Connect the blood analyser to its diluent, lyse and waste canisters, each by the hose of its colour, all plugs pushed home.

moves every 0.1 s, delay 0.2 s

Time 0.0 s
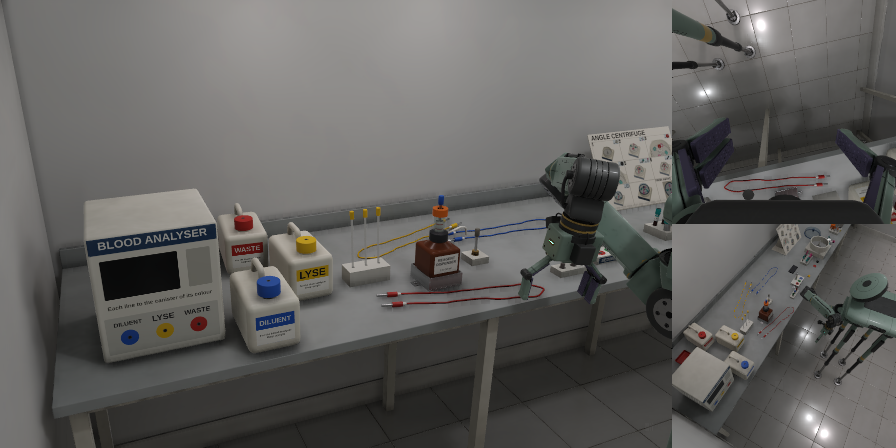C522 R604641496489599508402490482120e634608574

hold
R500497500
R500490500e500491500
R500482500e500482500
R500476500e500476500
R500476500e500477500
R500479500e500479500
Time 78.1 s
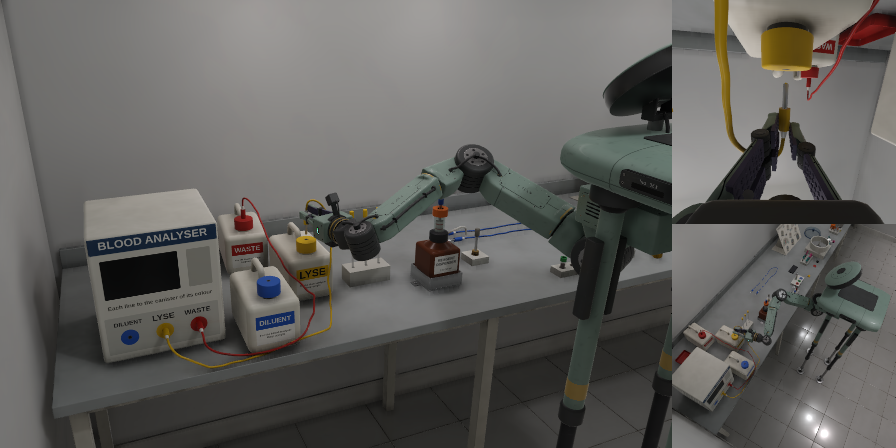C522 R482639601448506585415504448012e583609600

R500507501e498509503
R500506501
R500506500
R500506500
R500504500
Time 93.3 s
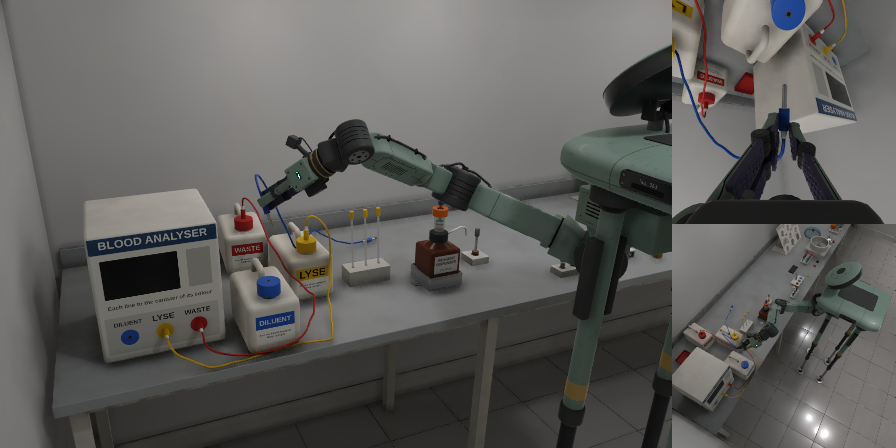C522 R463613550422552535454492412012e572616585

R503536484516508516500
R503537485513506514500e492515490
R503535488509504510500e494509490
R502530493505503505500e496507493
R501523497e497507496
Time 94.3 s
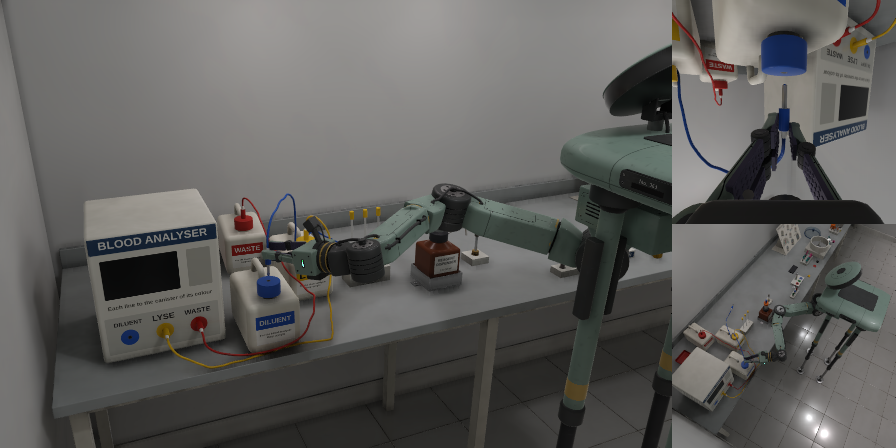C522 R465638542419519556443500418012e568626580

hold
R500499501
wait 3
R499503501
R498506501501499500500
R498508501
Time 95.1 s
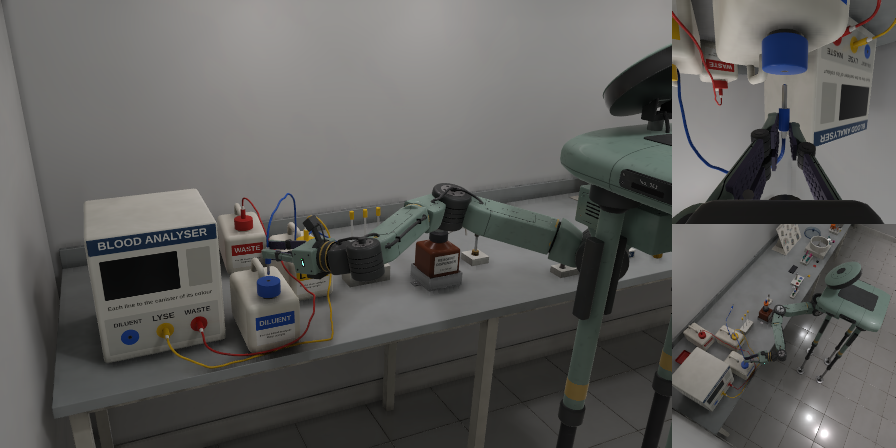C522 R465638542419519556443500418012e568626581

R500508501
R500507500
R500507500
R500507500
R500506500
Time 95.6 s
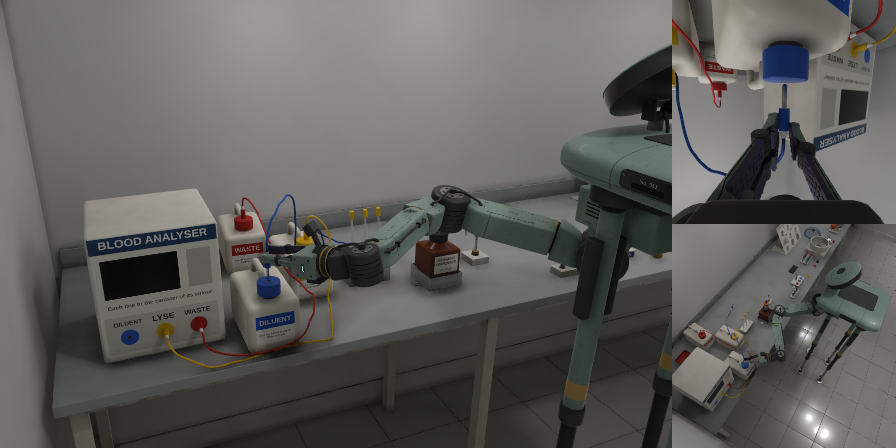C522 R465641542419518556443501418012e567627581

R500506500
hold
hold
hold
R500505500
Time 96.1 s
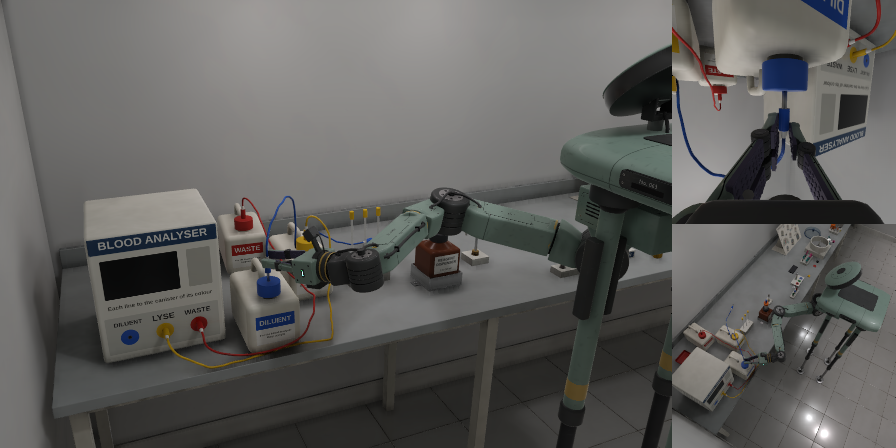C522 R465643542419518556443501418012e567628581

R500510500500500499500
R500513500
R499517501500500498500
R499519501499500497500
R500519501
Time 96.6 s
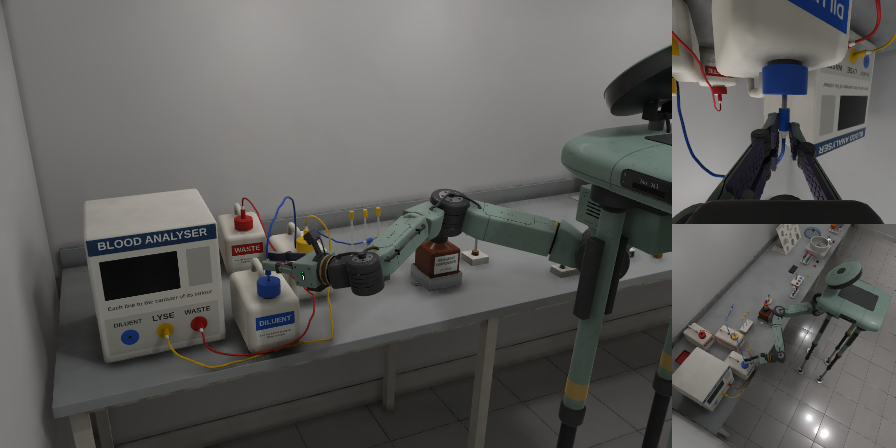C522 R465646542419517556444501417012e567630581

R499523501499500495500
R499526501
R499529501498500493500
R499529502
R499523502
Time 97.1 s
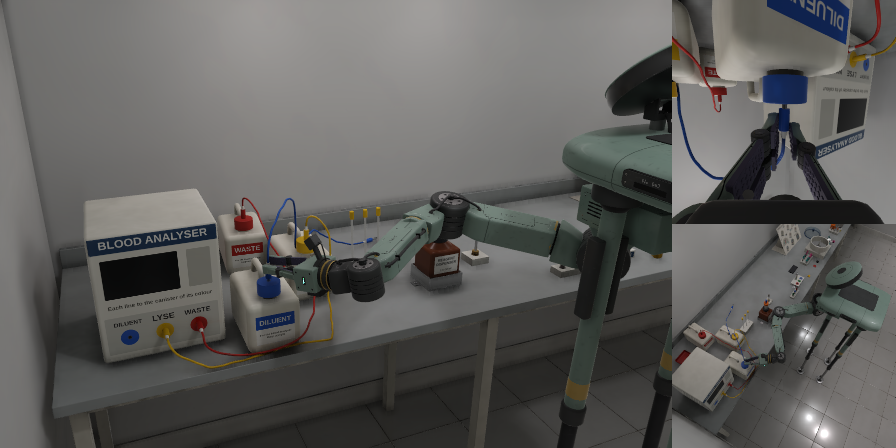C522 R465649542419517556444502417012e567632581

R499522502
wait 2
R499516502498501496500
R499510501499501498500
R499504501500500499500
R499500501500500500500
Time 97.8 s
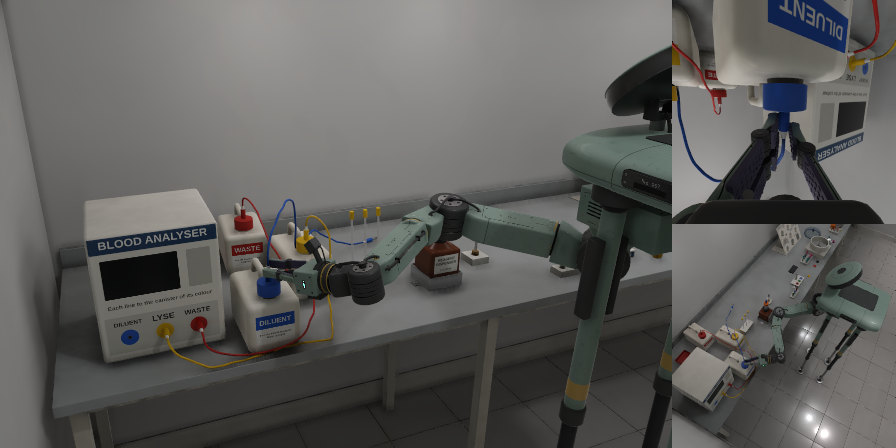C522 R465649542419516556444502417012e567632581

R499499502
hold
hold
R499499501500500501515
hold
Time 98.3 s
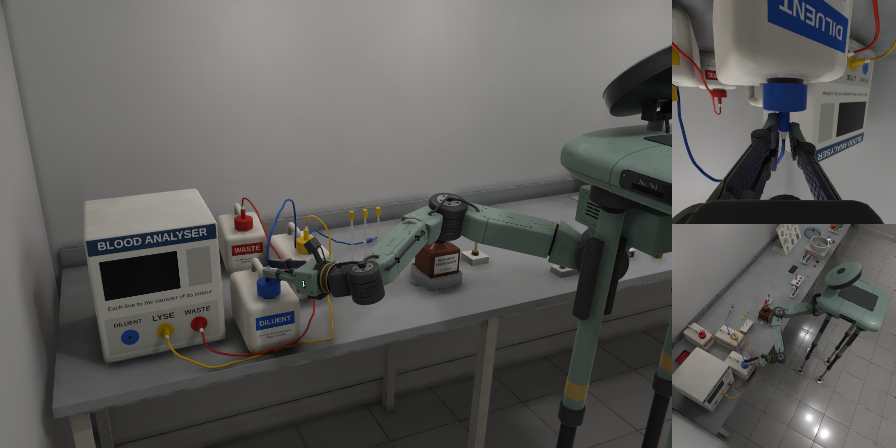C522 R465649542419517556444502417012e567632582

R499499501
hold
hold
hold
R507498498500500500503e501494501
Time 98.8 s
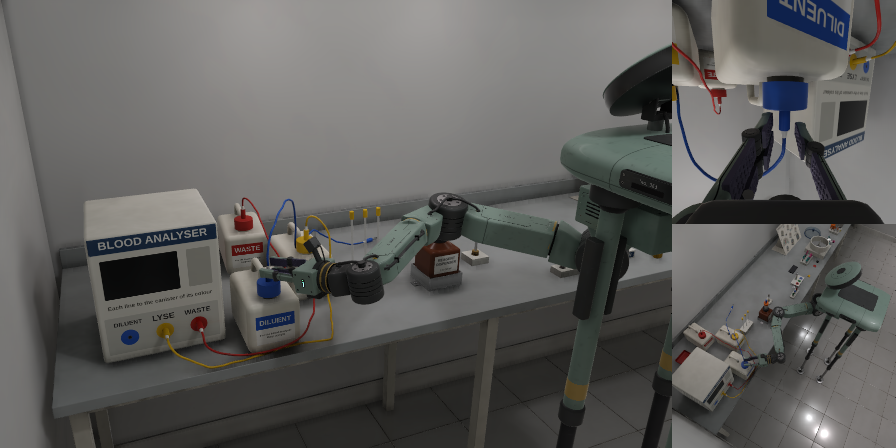C522 R465649542418516556444501417027e567632582

R518494495
R529486493494502498507
R536480493485506496500
R538475495475511496503
R538474497466515499500e500497499
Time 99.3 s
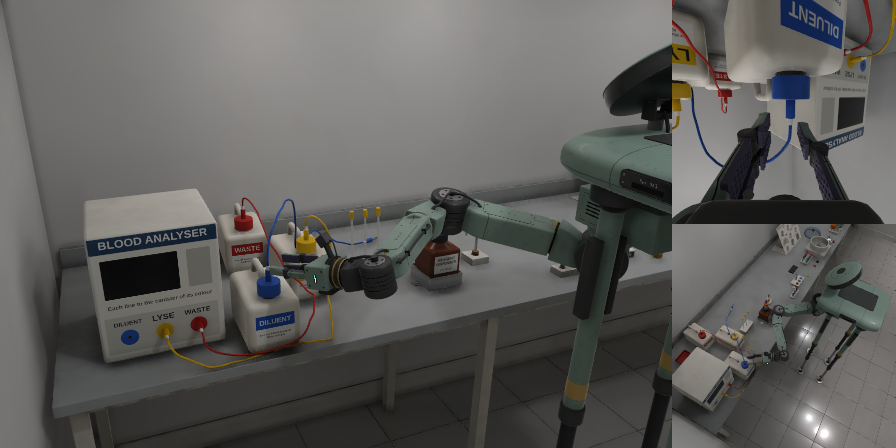C522 R475644540421523556441495419034e568628584

R535475500461519500500e503488501
R532477503459520499500e508475505
R530480507460521498500e513467510
R531481511460523498500e518465516
R533482517461527498500e524463522
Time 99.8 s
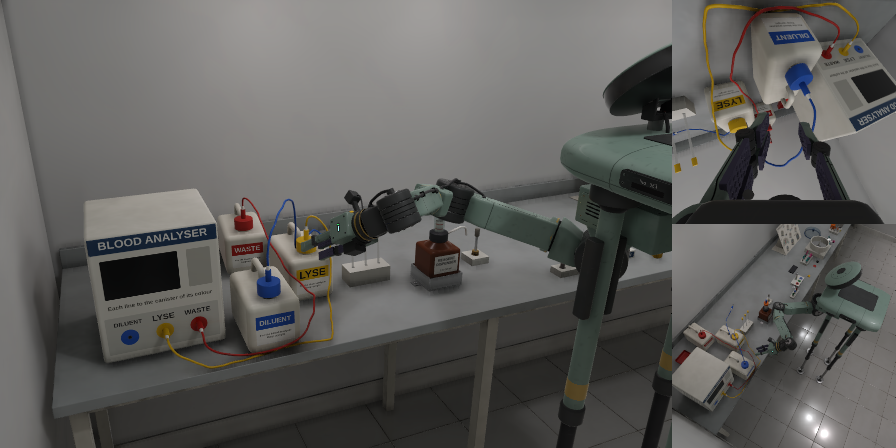C522 R492632541438561550422455458038e571620587

R536483523464531499500e526470526
R537486530468533499500e528478530
R537489537472534500500e530486534
R537490544476535502500e537484537
R536492547480536504500e537491537
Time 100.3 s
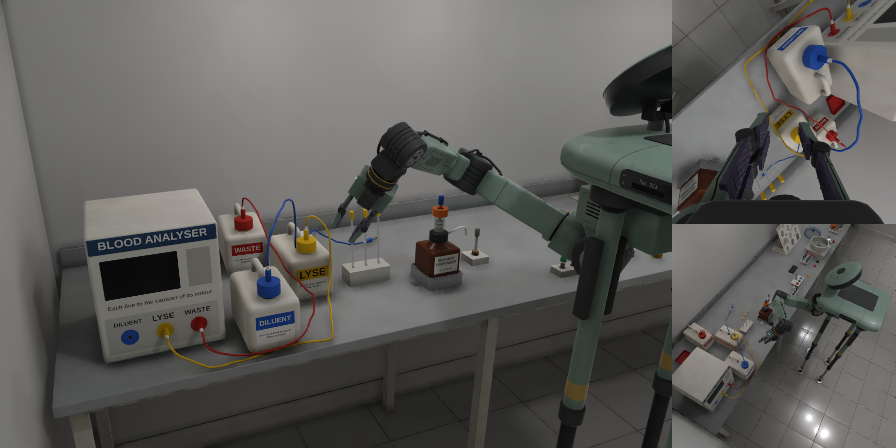C522 R510624553460586532419450532038e585607601

R536494550483536505500e537499537
R533496551486535506500e540498534
R532497554487537506500e547493532
R530496554488537507500e545495528
R528498554489537507500e540502525
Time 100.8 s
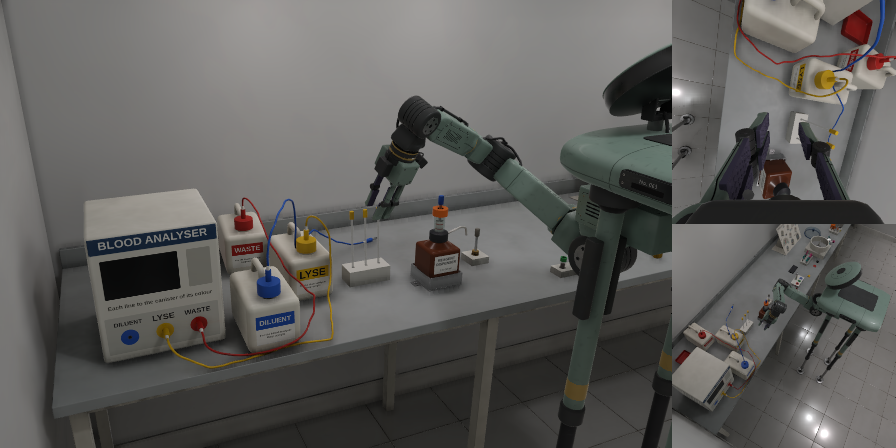C522 R527621578468591527461461584038e605603619

R525500553490537507500e536506521
R524502553490539507500e534506518
R522503552491540507500e532504514
R518506551491540508500e536494509
R515512552492541508500e535494507
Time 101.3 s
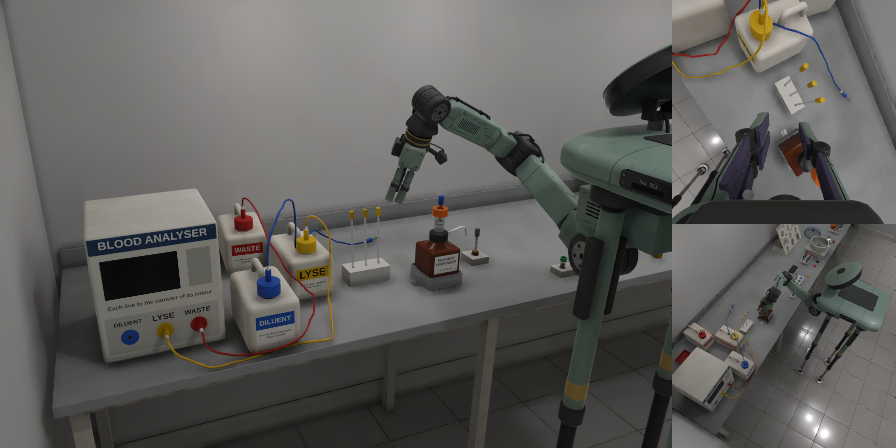C522 R540621605475592529527478594038e624605630

R513516551492541507500e526500507
R511522550492541506500e516509508
R507526550493540505500e509511507
R505531550494540503500e503513506
R503534548493540502500e498515506
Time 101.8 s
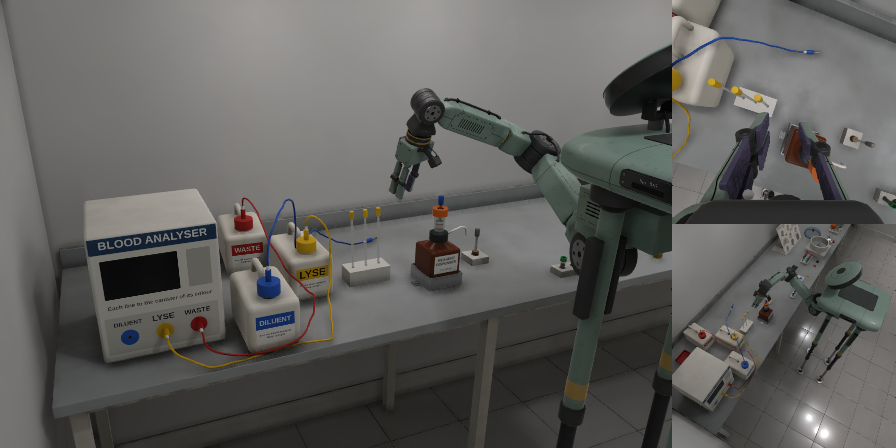C522 R546630631486594530584496554038e636607633

R502537547493539503500e496517506
R500538545494539503500e493517505
R499539543495538502500
R498540541496540502500
R498541540497540501500
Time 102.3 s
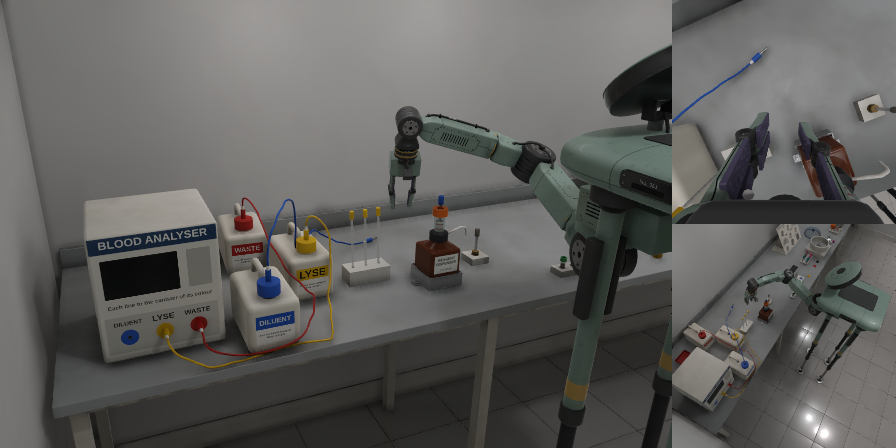C522 R547649655501597523599503486038e633615636

R497539537498538500500e477518499
R497536532498536499500e473515497
R497531525500528498500
R497528519500518499500
R497520511501509500500
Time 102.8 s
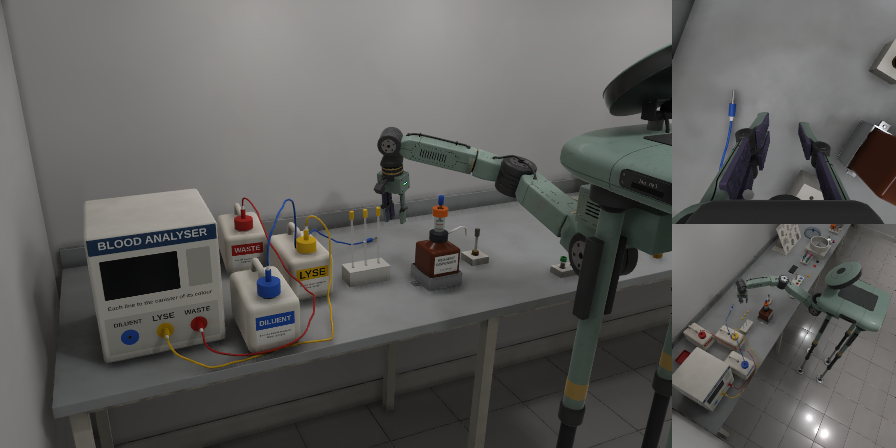C522 R546668673514598513571500429038e621625635

R498510505501504500500
hold
hold
hold
hold
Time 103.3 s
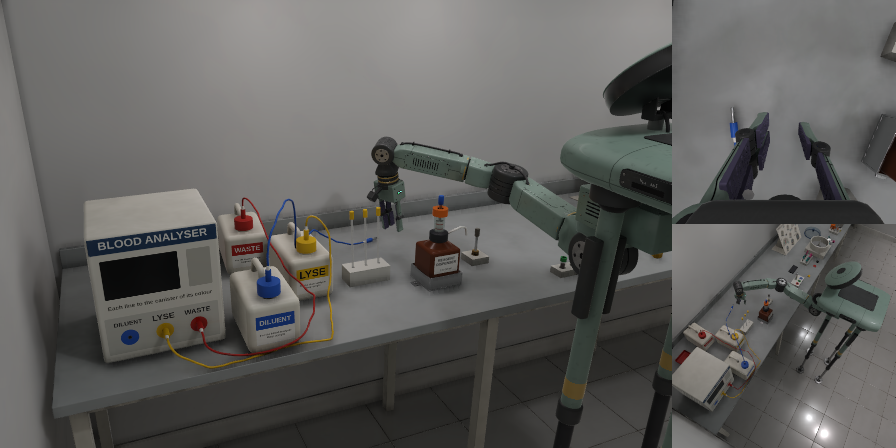C522 R545673676515598513564500423038e619628635

B501501500
B508506500
B520515500
B532525500
B540530500
B540530500
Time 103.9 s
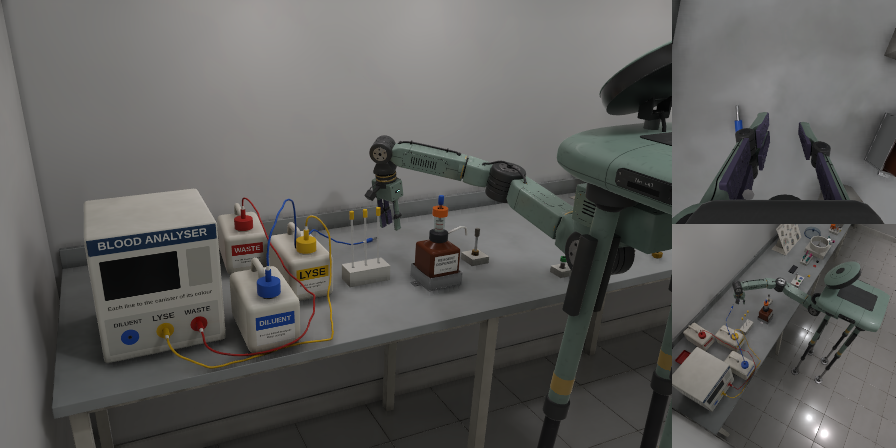C522 R540673679515598513564500423038e612628639

B532525500
R501499500 B519515500
hold
hold
hold
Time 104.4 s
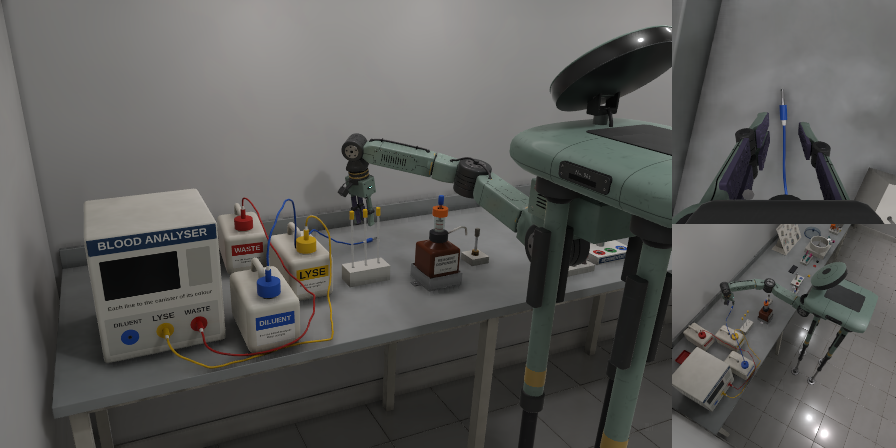C522 R522673690515598513564500423038e596628648

hold
hold
hold
hold
R500514500499498501495
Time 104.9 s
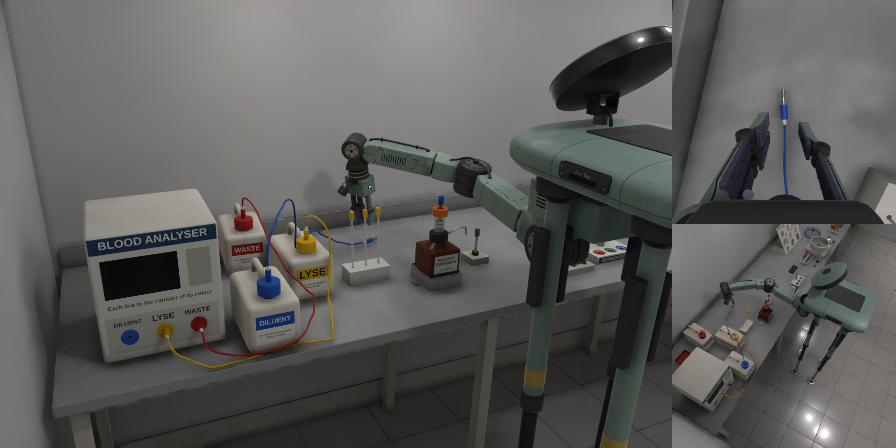C522 R524673689515598513564500423038e597628648

R501528500498496502490
R501538500498496502500
R501535500499497501493
R500528499
R500520500e503506501
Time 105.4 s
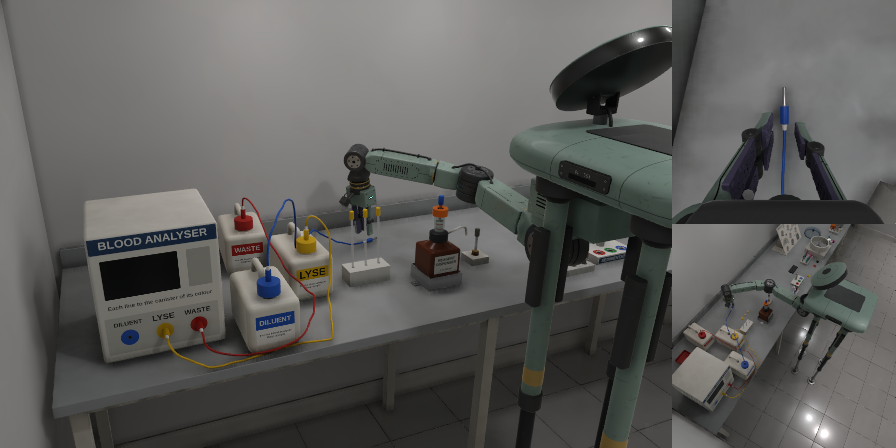C522 R524686689512599511568500427025e600635650

R500511501e503502500
R501505500
R500503500
hold
R500503500499500500475
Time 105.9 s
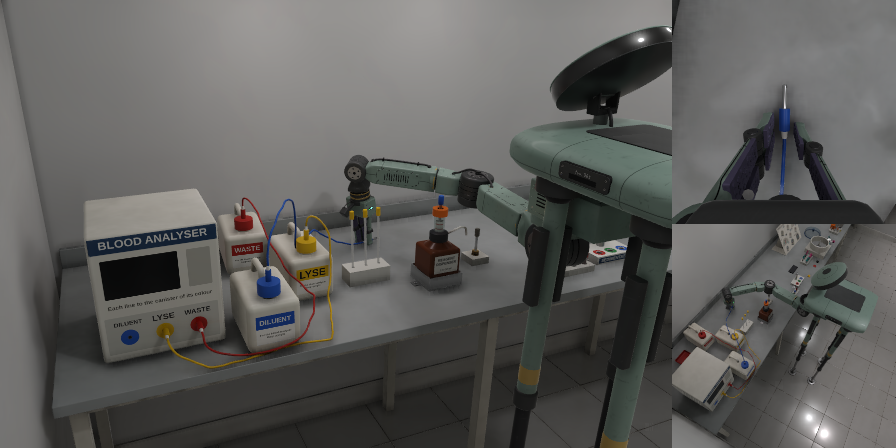C522 R524691689512599511568500427025e601637651

hold
hold
R501502499
hold
hold
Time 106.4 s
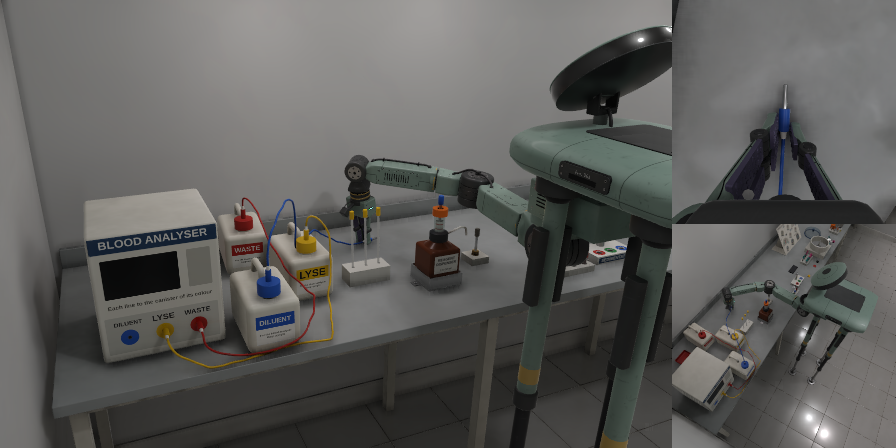C522 R523691689511599511568500427013e601637651

hold
hold
hold
hold
R500490499500499500500
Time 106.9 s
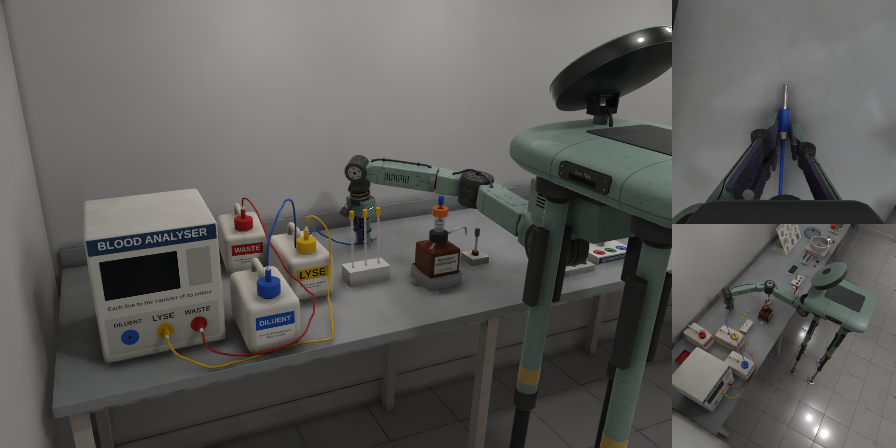C522 R524691689511599511568500427013e601637651

R499477499501499501500
R495462497503499506500
R492454494506500511500e521478503
R488448492507500515500
R485444491508500517500
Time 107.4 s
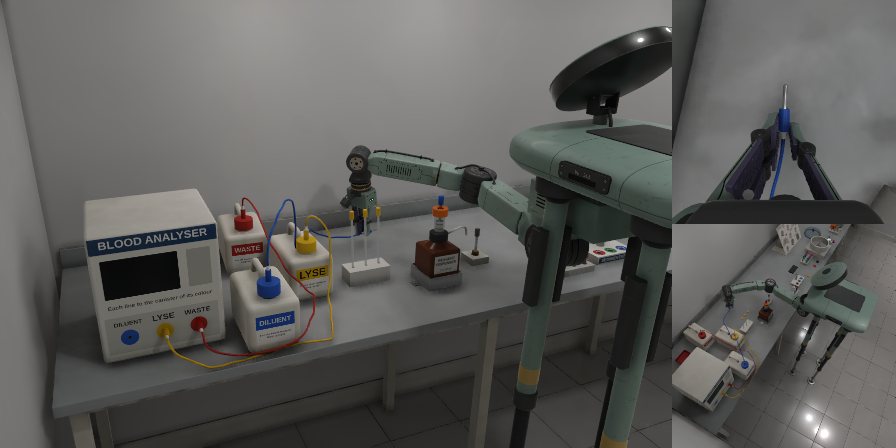C522 R522678688504599515569509428012e605632651

R482444491507501516500
R481443492506501515500e508479497
R479442493505501514500e500477495
R478442493505501513500e497477493
R475443492505502513500e493479492
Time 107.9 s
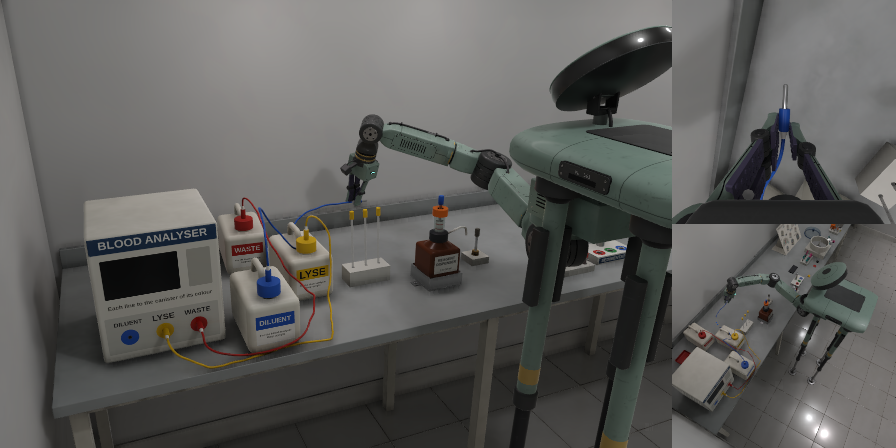C522 R513650684478594527562535430012e611621651

R473446490504502513500e490480491
R474446489503502511500e485479488
R475443488502502509500e480476484
R477443488504502510500
R478444489506502512500e485486488
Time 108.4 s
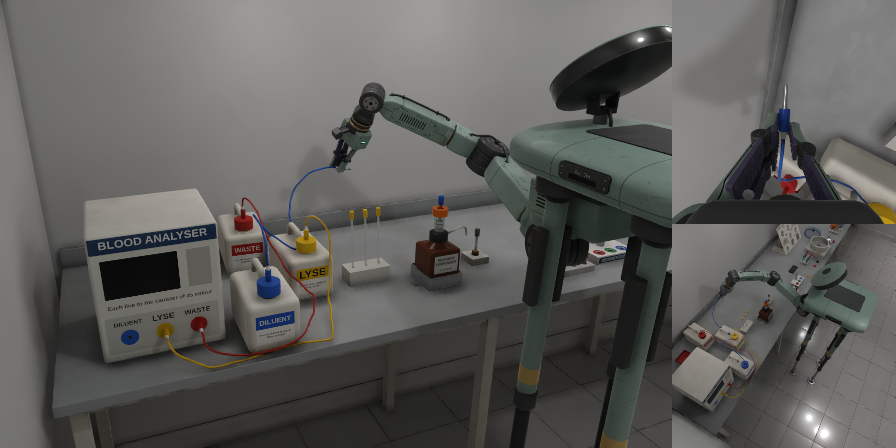C522 R500621679461586533551550430012e604609645

R480445490506501511500e480492488
R482449491504501508500e474491484
R486462494501500503500
R492476496498500498500
R495487498497500496500
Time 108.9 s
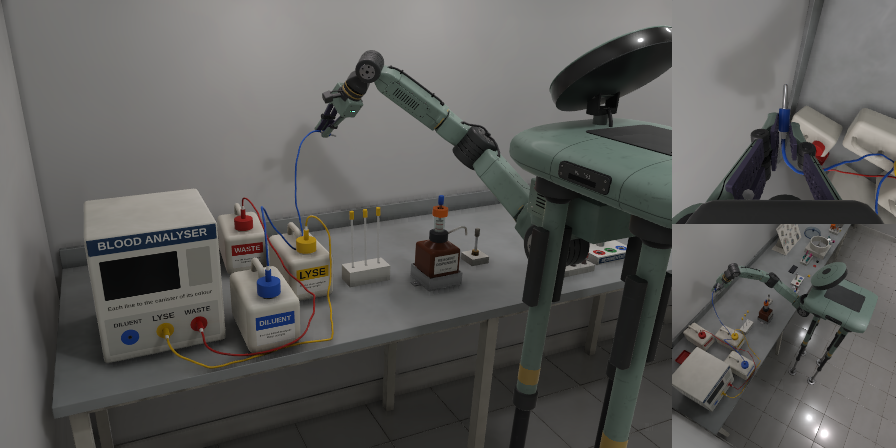C522 R491595673450577539542561433012e592602637

R497493498497500496500
R499497499
hold
hold
hold
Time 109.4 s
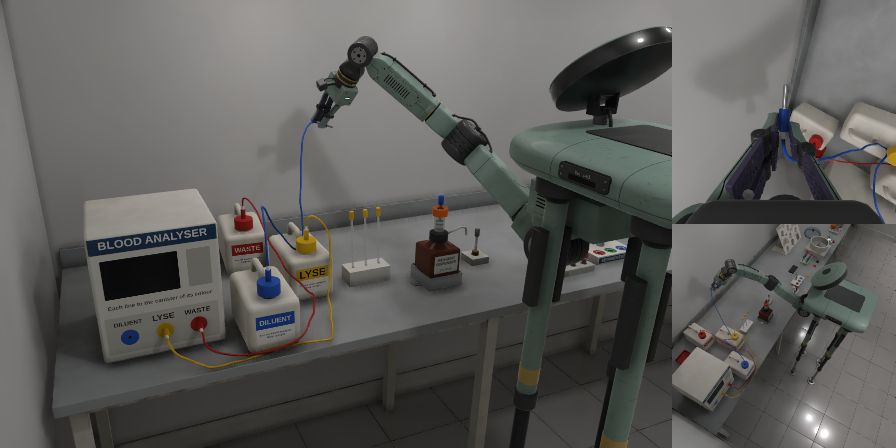C522 R490591673453581536545556431012e586598630

hold
hold
hold
R501500499
hold
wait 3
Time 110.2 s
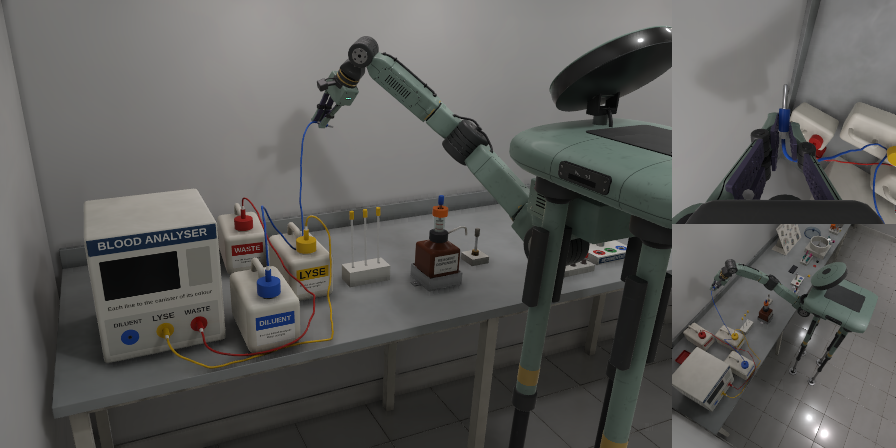C522 R490591673453581536545557431012e586598630

B498502500
B496506500
B493512500
R499500499 B490518500
B488522500
B485527500
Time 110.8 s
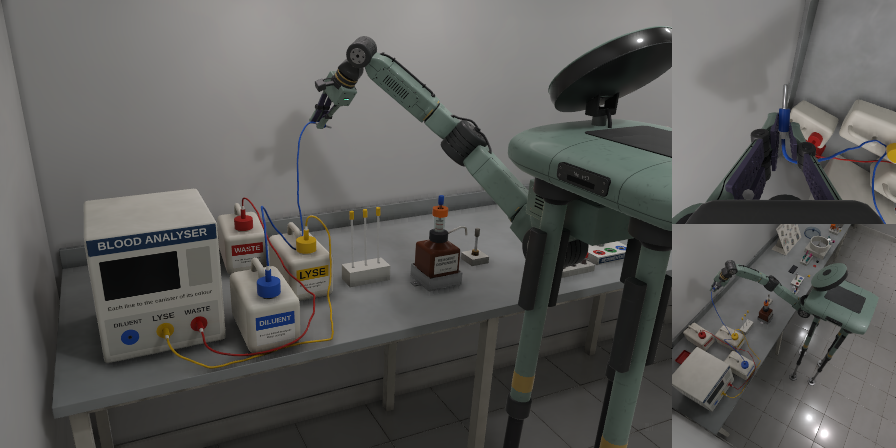C522 R487591669453581536545556431012e583598626

B483531500
B480535499
B479538499
B478540500
B477542500
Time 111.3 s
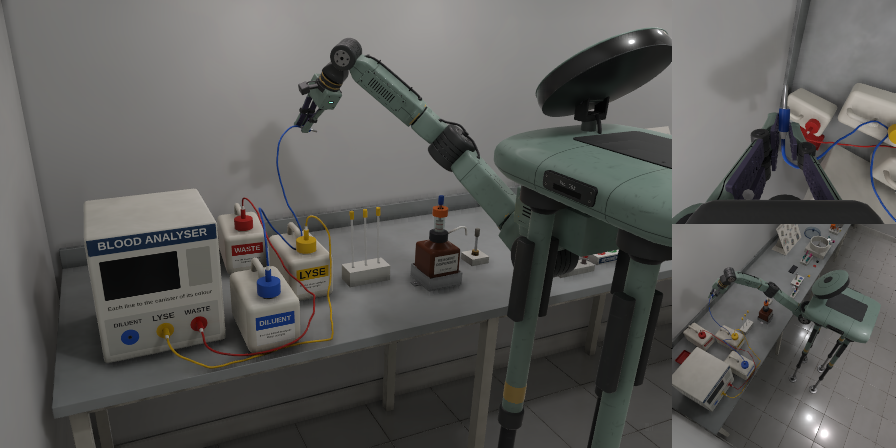C522 R475591655453581536545557431012e572598612

B475544500
B474546500
B474545500
B474546499
B475545499
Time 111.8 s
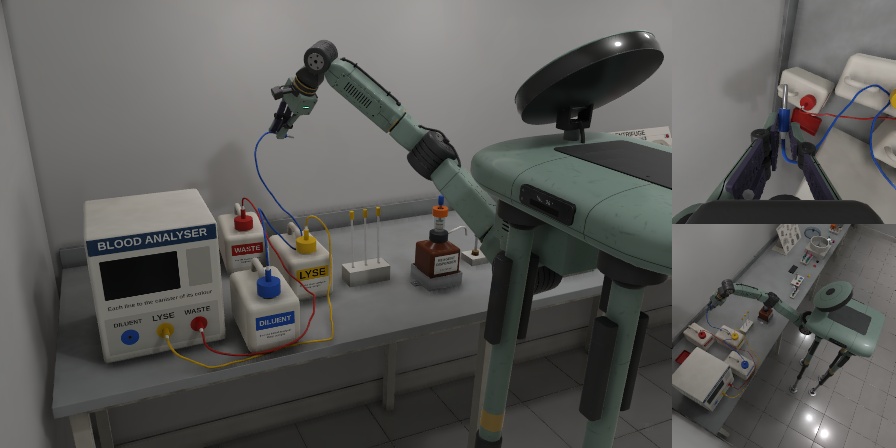C522 R459591635453581536545557431012e555598592

B476543500
B477542500
B478539500
B480536500
B481533500
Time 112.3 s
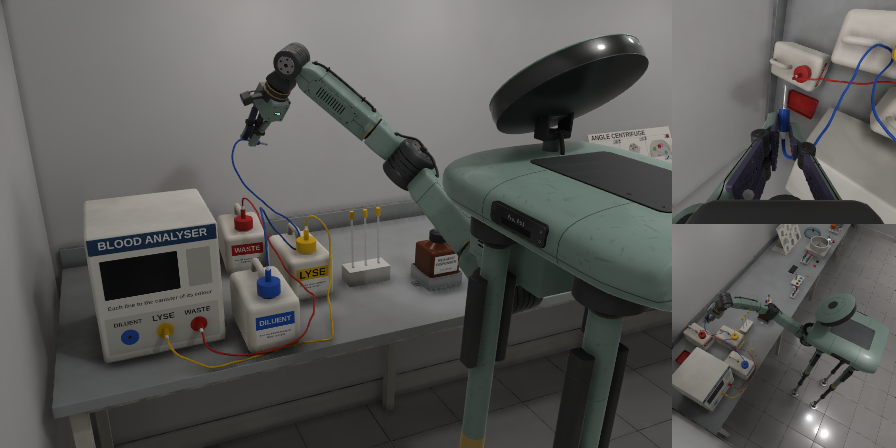C522 R443591615454581536545557431012e539598572

B483530499
B486525500
B489520500
B491516500
B494511500
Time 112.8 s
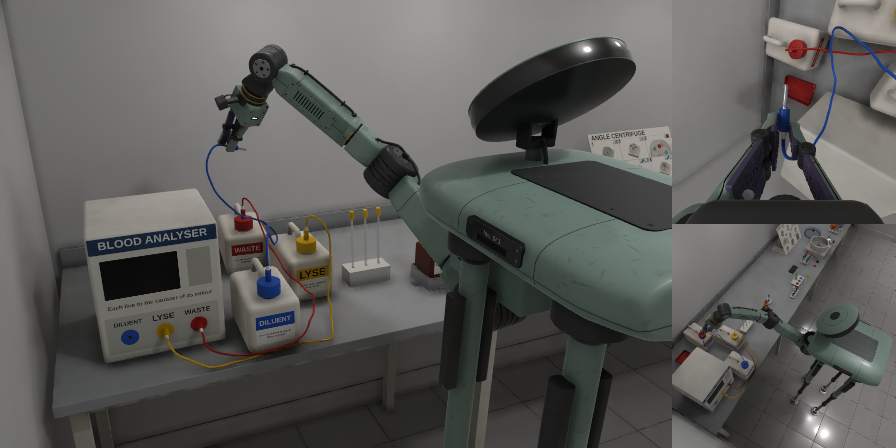C522 R433591602454581536544557431012e529598560

B497506500
hold
hold
hold
hold
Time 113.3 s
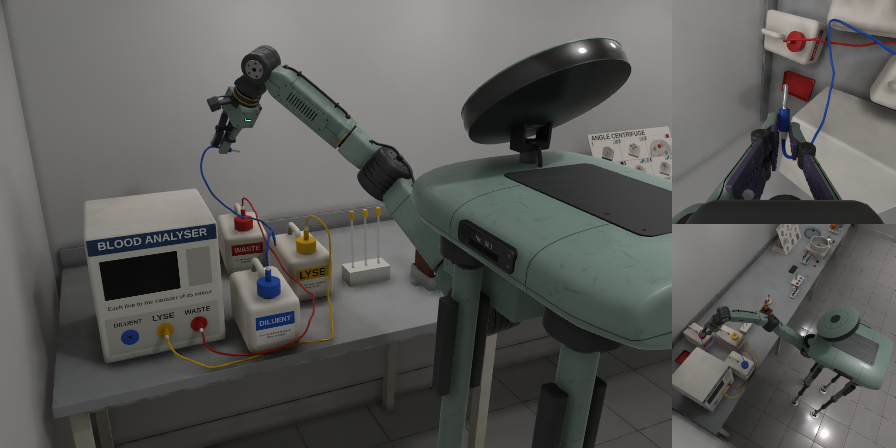C522 R431591600454581536544557430012e527598557

hold
R500500500501500502500
R500500498503500503500
R502501495504499505500
R503503488505498506500e519516521
R507504478505495506500e521522523
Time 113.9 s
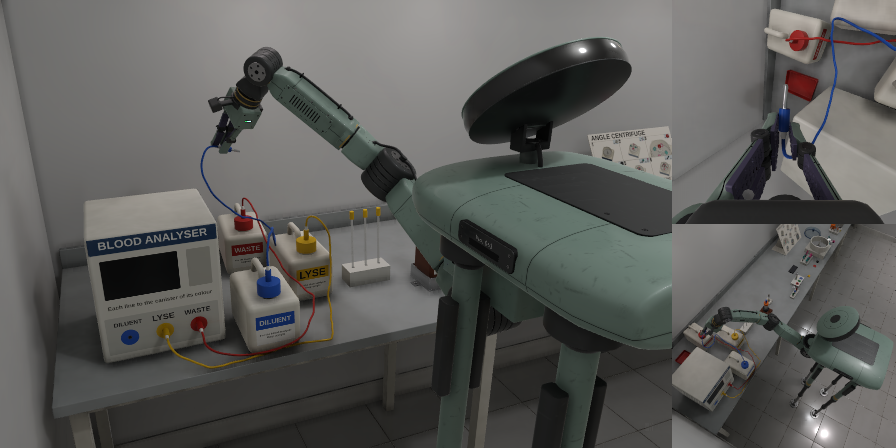C522 R431591599450578539542561433012e531600561

R510505468504492504500
R514507457504488502500
R515509450503486499500
R515510445502484496500e513509509
R515510442502483494500e511500504
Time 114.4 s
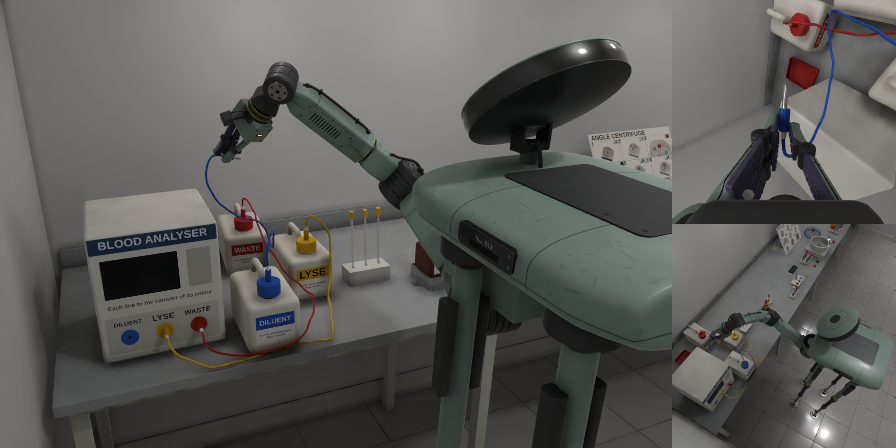C522 R437594581439571537547569445012e541610571

R515509442502482494500e509497502
R513510442502482494500e502499500
R510511443503481494500e495501499
R507514442503481493500e489502497
R504518443503483492500e484499494
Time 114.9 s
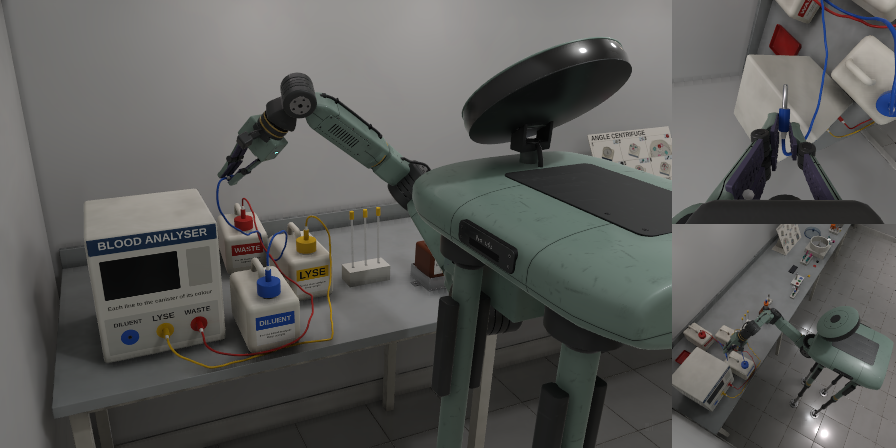C522 R444599552437575522567566467012e545610572

R501522443503484490500
R497526445504485488500
R492528446505487487500
R485530450505488487500
R478530453506489487500
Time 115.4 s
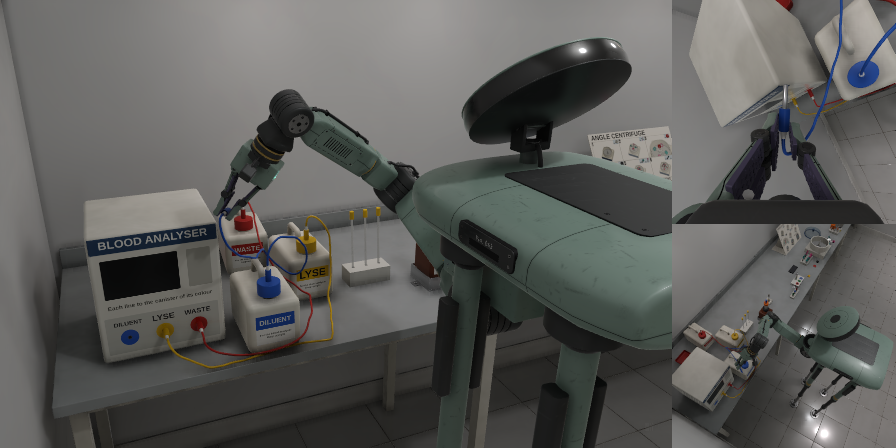C522 R444611524447584512584554492012e533609567

R471530459506490488500e460494470
R466531462507490489500e459496466
R462531468507491489500e459500463
R461533472507492488500e459504459
R460536477506492488500
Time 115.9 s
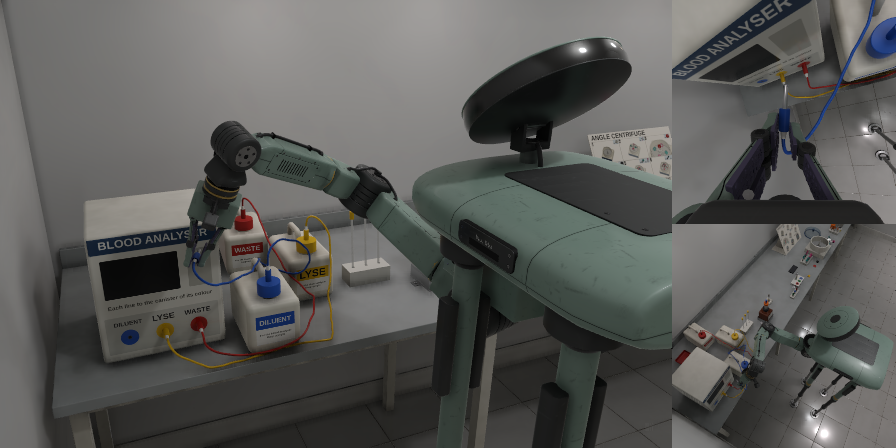C522 R429627503465592514593534513013e511607550

R461540481505491488500
R463545488503490489500
R466549494501490490500
R469553500500491491500e478525475
R472555504500492492500e482525478
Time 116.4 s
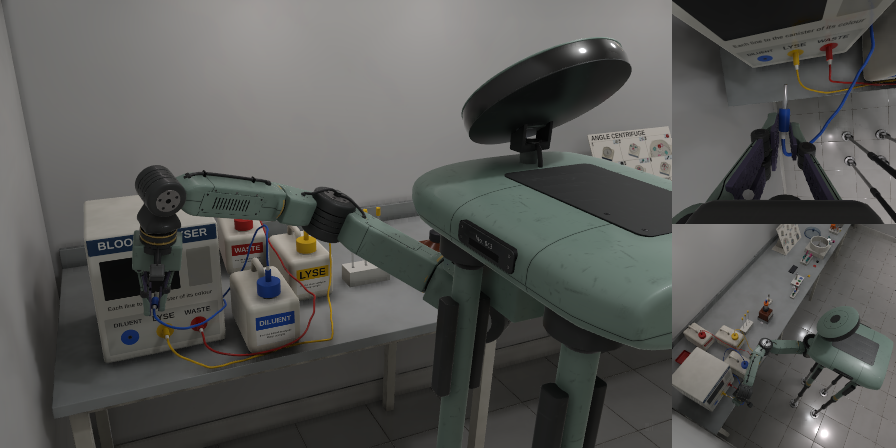C522 R410647495483597517595512530012e493615530

R476555510501493493500e485525481
R479551515501495494500
R481541521501497497500
R483530523
R487515523
